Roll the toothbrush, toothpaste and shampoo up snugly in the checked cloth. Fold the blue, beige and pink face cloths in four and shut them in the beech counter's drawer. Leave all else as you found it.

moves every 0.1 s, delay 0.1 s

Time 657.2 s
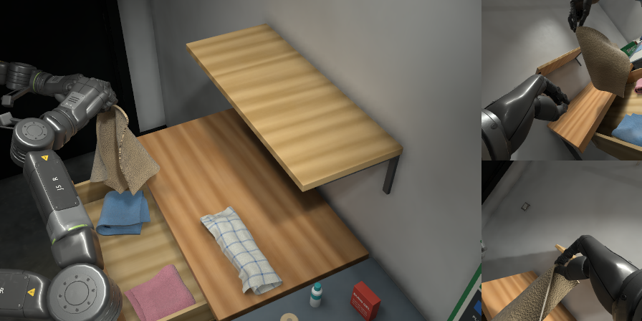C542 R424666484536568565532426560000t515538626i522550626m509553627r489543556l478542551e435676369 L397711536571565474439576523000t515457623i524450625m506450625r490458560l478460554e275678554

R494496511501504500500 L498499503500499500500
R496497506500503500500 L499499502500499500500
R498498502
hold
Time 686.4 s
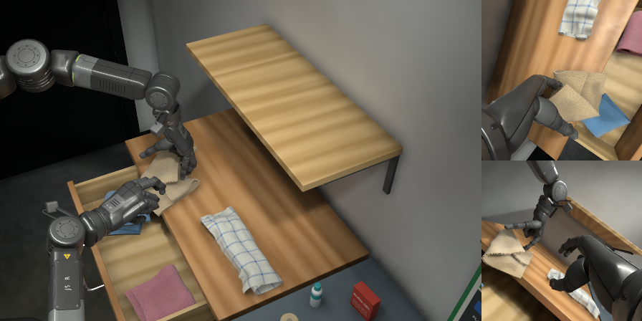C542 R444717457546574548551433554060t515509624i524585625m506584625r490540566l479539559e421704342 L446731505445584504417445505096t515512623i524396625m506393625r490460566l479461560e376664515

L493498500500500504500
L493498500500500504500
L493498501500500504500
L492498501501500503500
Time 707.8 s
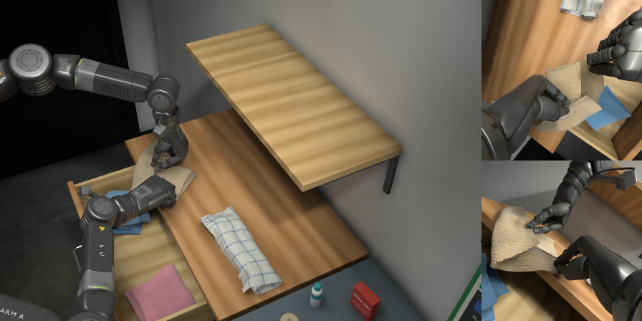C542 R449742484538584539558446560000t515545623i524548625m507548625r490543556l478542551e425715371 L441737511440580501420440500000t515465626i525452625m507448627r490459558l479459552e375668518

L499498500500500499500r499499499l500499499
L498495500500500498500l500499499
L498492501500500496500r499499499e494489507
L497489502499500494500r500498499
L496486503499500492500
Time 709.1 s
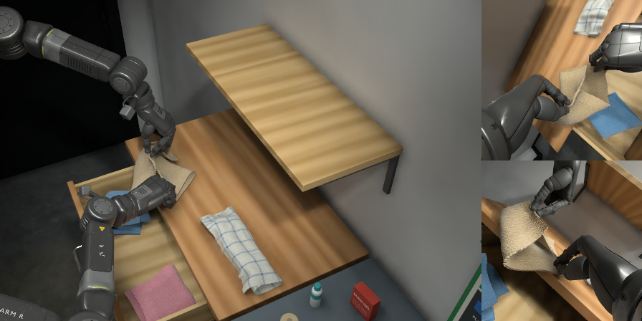C542 R449742484538584539558446560000t515545623i524548625m507548625r490543556l478542551e425715371 L438726514469595500405469501000t515465626i525452625m507447627r490457556l478458551e356653536

L489491507499501487500
L489492507500500487500i496508497
L489493507500500486500e472500517
L489495507500501486500e471508519
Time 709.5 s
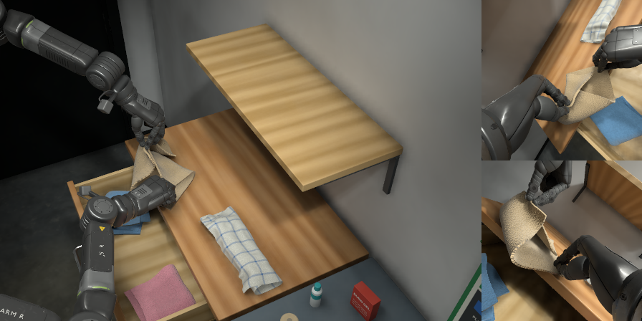C542 R449742484538584539558446560000t515545623i524548625m507549625r490543556l478542551e425715371 L434723517488599500401488502000t515464625i525452625m507448627r490457556l478458551e345649543

L490497508500501487500e475513517
L491499508499501488500e477512514
R500502499500500500500 L492501508499501487500e476511513
L493502509499501487500
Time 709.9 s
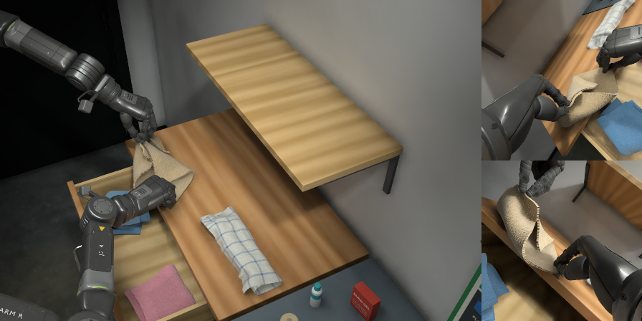C542 R449742484538584539558446560000t515545623i524548625m507549625r490543556l478542551e425715371 L431722520508600499400508503000t514464625i524453625m507448627r490457556l478458551e333653551

L492503509499501487500
L493505508500502487500
L493506508500502488500
L494505507499502489500
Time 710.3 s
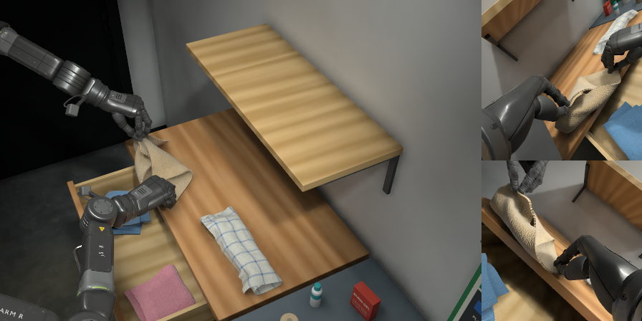C542 R449742484538584540558445560000t515545623i524548625m507549625r490543556l478542551e425715371 L428723524527596498404527505000t514463625i523455624m507447627r490457556l478458551e323660556

L494506507499502489500
L495507506499502490500
L496507506500502491500
L497507506500502492500
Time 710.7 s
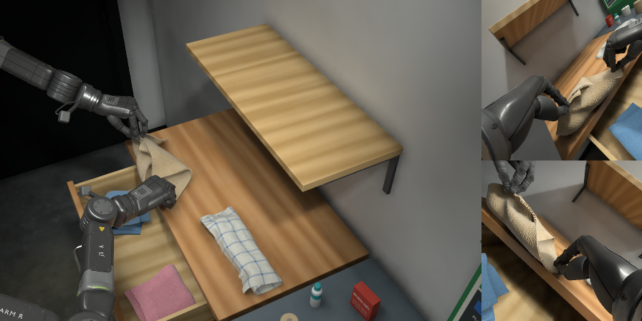C542 R449742484538584540558445560000t515545623i524548625m507549625r490543556l478542551e425715371 L427726527542591496410542507000t514463625i522457623m507446627r490457556l478458551e314671559

L498508506499502493500
L498510505499502493500
L498510505499503493500
L499509503500503495500t502483494
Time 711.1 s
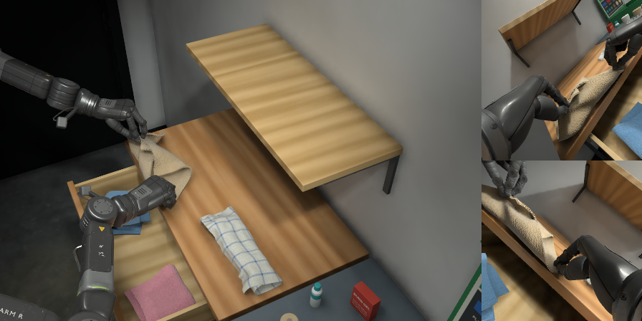C542 R449742484538584540558445560000t515545623i524548625m507549625r490543556l478542551e425715371 L426730530551586493415552510000t514462625i522457623m507446627r490457556l478458551e309681559

L499508503500502496500
L500505501
L499503501500500498500
L500500500
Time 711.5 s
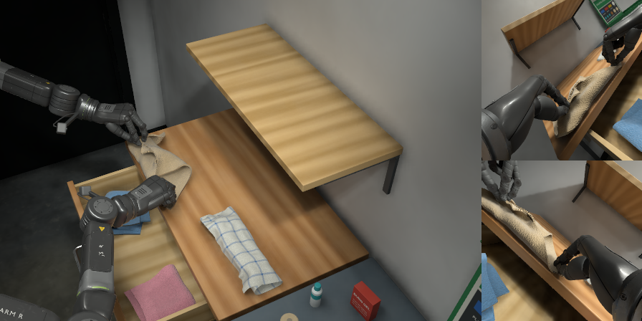C542 R449742484538584540558445560000t515545623i524548625m507549625r490543556l478542551e425715371 L426734532556582491419557512000t514462625i522456623m507446627r490457556l478458551e307687559

hold
hold
hold
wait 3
L501499498
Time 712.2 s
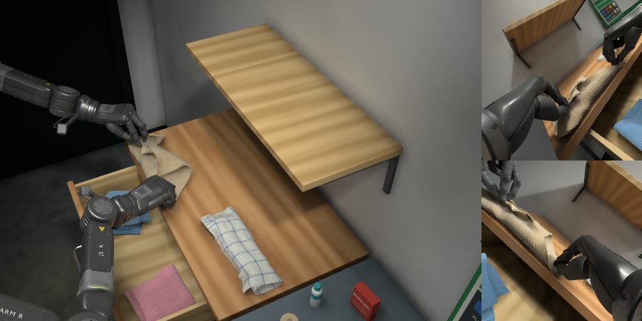C542 R449742484538584540558445560000t515545623i524548625m507549625r490543556l478542551e425715371 L426734532557582491419558512000t514462625i522456623m507446627r490457556l478458551e306689558

hold
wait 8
L499498498
L497498498500501500500
L495497497500502500500
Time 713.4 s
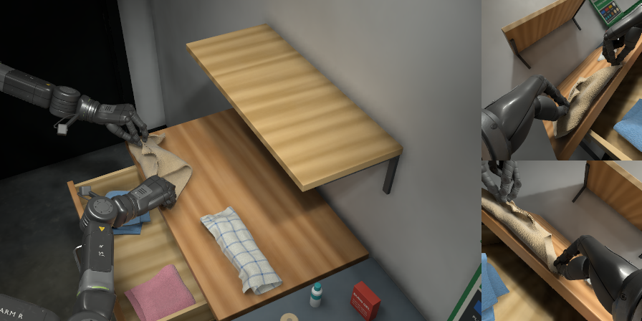C542 R449742484538584540558445560000t515545623i524548625m507549625r490543556l478542551e425715371 L426734531557582491419558512000t514462625i522456623m507446627r490457556l478458551e307689558

L494497496500502500500
L493497495500502500500
L491498494500503501500
L490498493500503500500
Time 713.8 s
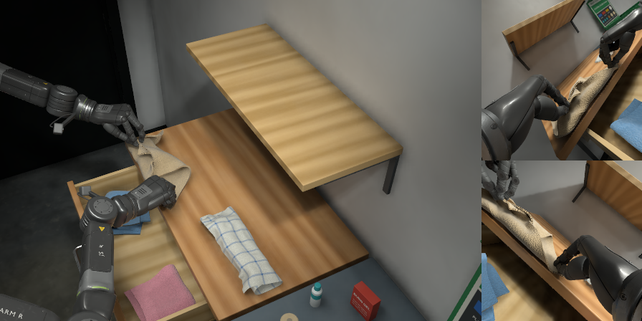C542 R449742484538584540558445560000t515545623i524548625m507549625r490543556l478542551e425715371 L424733530557582490420558514000t514462625i522456623m507446627r490457556l478458551e305688559

L491499494500503500500
L491501494500503500500
L491501494500503499500
L490504494500503498500
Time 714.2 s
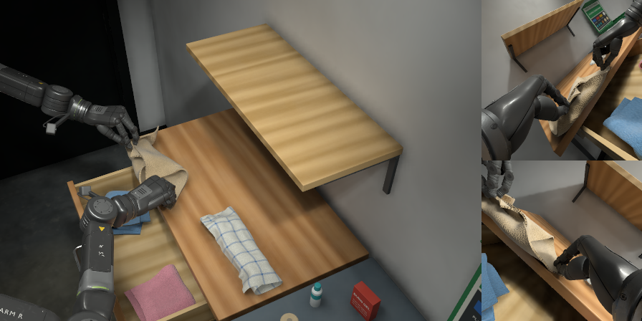C542 R449742484538584540558445560000t515545623i524548625m507549625r490543556l478542551e425715371 L420733528556582487420557518000t515462625i522456623m507446627r490457556l478458551e302686559

L491505494500503497500
L493504494499502497500
L494504496499501498500
L495503497500501499500
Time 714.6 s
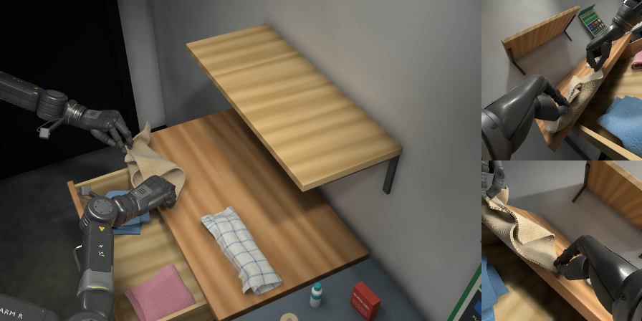C542 R449742484538584540558445560000t515545623i524548625m507549625r490543556l478542551e425715371 L416735526558580484423560520000t515462625i522456623m507446627r490457556l478458551e298691558

L497501498500501499500
hold
L499500499
hold
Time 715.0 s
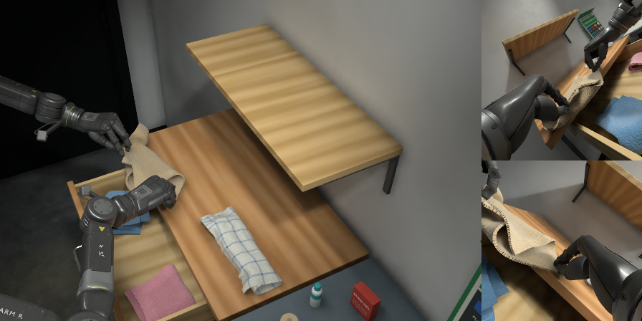C542 R449742484538584540558445560000t515545623i524548625m507549625r490543556l478542551e425715371 L415736525559579483424562521000t515462625i522456623m507446627r490457556l478458551e296693557

hold
L500498499
hold
hold
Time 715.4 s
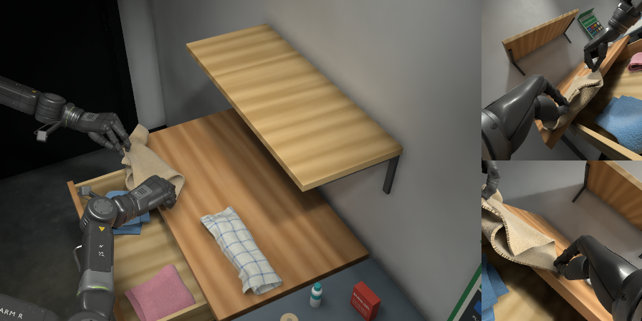C542 R449742484538584540558445560000t515545623i524548625m507549625r490543556l478542551e425715371 L415736525559579483424562521000t515462625i522456623m507446627r490457556l478458551e296693557

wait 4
Lm499497500
hold
Lm499497500
Lm499497500
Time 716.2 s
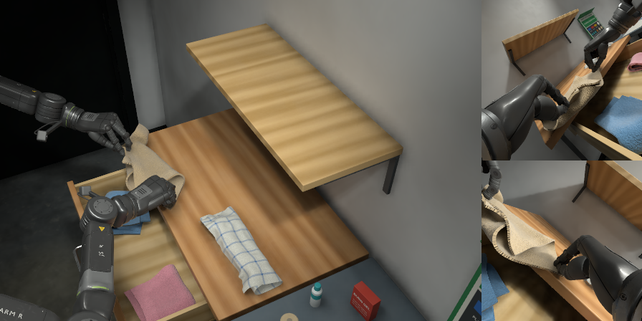C542 R449742484538584540558445560000t515545623i524548625m507549625r490543556l478542551e425715371 L415736525559579483424562521000t513459624i523455624m506442627r490457556l478458551e296693557

Lm499497500
Lm499497500
Lm500497500
Lm500497500
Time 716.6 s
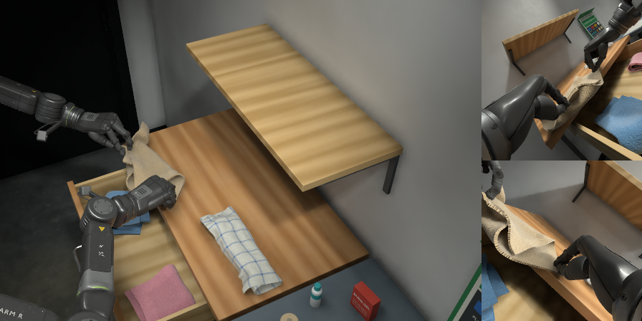C542 R449742484538584540558445560000t515545623i524548625m507549625r490543556l478542551e425715371 L415736525559579483424562521000t512456623i523455624m504438628r490457556l478458551e296693557

Lm500497500
Lm500497500
Lm500497499
Lm500497499
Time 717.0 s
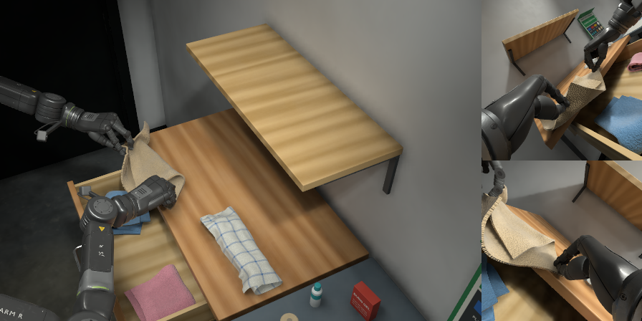C542 R449742484538584540558445560000t515545623i524548625m507549625r490543556l478542551e425715371 L415736525559579483424562521000t512454622i523455624m505434628r490457556l478458551e296693557

Lm500496500
Lm500495501
Lm500495501
Lm500495501
